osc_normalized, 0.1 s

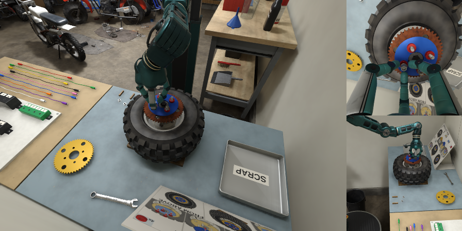R 598 30 221, 0 0 -100, 27 96 1, 23, tips 0 -20 152, 17 10 152, -17 10 152. Base. Camera 964 174 615, -63 -13 -77, -22 98 1

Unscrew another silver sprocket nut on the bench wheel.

[-0.001, -0.005, -0.001, -0.001, -0.001, -0.119, 0.68, 0.000, 0.000, 0.000, 0.000, 0.000, 0.000, 0.000, 0.000, 0.000, 0.000, 0.000, 0.000]
